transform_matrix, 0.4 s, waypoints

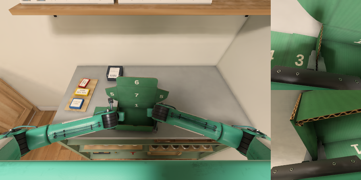R 498 -125 886, 46 -3 -89, 6 100 0, 9. L 499 115 877, 58 -3 -82, -5 -100 0, 2. Base. Head 0 52. Camera 129 0 1593, 62 0 -78, 0 -100 0
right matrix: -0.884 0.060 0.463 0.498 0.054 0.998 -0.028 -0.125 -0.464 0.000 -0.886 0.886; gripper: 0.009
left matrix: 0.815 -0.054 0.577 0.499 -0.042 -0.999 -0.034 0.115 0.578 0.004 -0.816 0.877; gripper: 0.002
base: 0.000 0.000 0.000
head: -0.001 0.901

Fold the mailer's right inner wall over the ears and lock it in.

right matrix: -0.885 0.052 0.462 0.496 0.050 0.999 -0.016 -0.124 -0.462 0.009 -0.887 0.869
left matrix: 0.808 -0.044 0.587 0.499 -0.033 -0.999 -0.029 0.115 0.588 0.005 -0.809 0.873; gripper: 0.000
